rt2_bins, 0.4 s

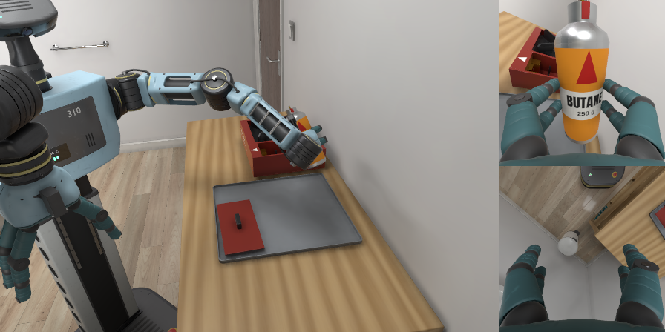R 529 -209 351, 0 0 -100, 0 100 0, 112, tips 19 -66 131, 19 66 131, -19 66 131, -19 -66 131. L 511 510 210, -44 83 -34, 72 55 42, 55, tips 18 35 130, 19 -36 131, -19 -37 131, -19 35 131. Camera 955 -316 685, -54 67 -52, 80 60 -5

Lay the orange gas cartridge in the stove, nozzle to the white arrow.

0 128 128 128 128 128 128 0 128 128 128 128 128 128 128 128 128 128 128 128 106 155 134 88 66 204 163 128 128 128 128 128 128 128 128 128 128 128 128
